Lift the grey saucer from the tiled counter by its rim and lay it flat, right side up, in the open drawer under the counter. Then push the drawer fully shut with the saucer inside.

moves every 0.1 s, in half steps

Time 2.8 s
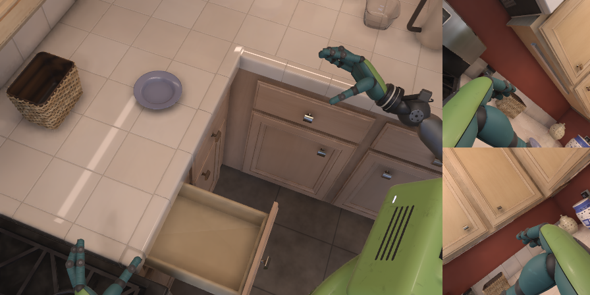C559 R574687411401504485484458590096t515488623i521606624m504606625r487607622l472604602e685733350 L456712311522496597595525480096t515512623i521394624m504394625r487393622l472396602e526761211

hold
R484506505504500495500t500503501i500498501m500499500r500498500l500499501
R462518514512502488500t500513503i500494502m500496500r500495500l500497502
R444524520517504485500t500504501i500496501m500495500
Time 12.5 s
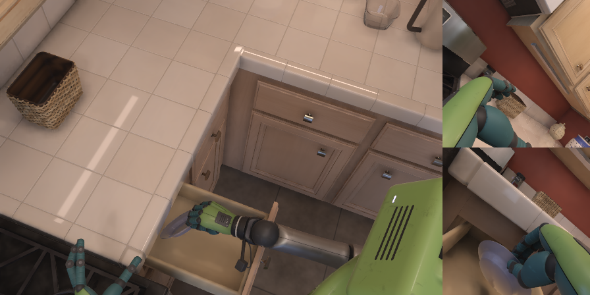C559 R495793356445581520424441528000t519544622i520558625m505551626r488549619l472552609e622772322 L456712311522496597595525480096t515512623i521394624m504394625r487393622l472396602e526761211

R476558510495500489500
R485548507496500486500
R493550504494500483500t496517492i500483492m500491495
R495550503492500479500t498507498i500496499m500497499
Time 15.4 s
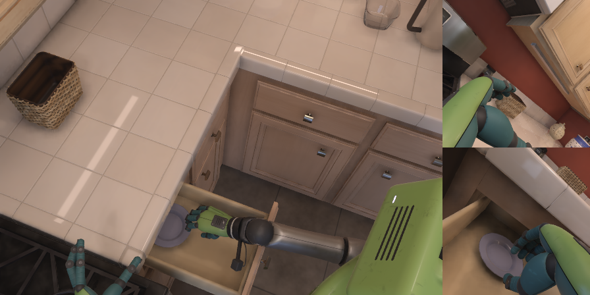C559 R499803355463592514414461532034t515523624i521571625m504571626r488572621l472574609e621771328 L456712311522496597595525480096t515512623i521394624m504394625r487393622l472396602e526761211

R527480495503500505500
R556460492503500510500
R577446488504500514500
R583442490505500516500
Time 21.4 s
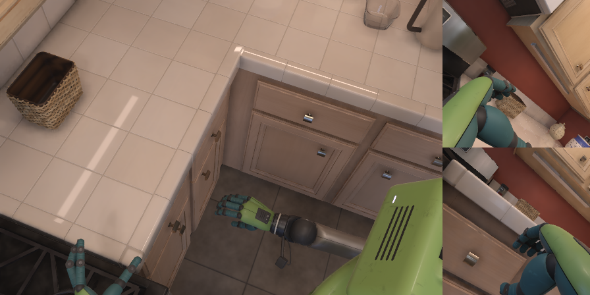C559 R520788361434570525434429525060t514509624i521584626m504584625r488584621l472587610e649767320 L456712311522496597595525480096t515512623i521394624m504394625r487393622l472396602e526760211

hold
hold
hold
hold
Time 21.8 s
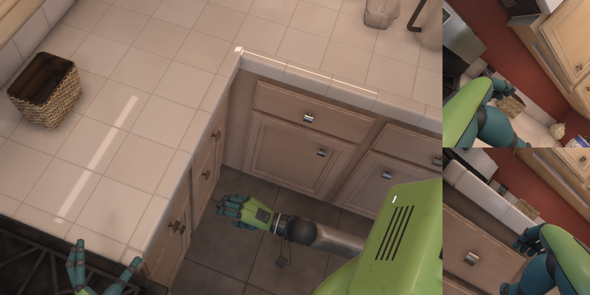C559 R520788361434570525434429524060t514509624i521584626m504584625r488584621l472587610e649767320 L456712311522496597595525480096t515512623i521394624m504394625r487393622l472396602e526760211

hold
hold
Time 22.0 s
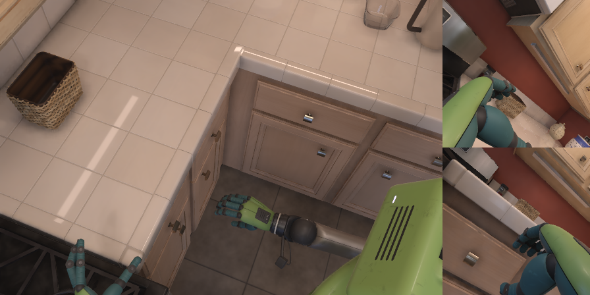C559 R520788361434570525434429524060t514509624i521584626m504584625r488584621l472587610e649767320 L456712311522496597595525480096t515512623i521394624m504394625r487393622l472396602e526760211

hold
hold
hold
hold
hold
hold
hold
hold
hold
hold
R500500500499500498500
done
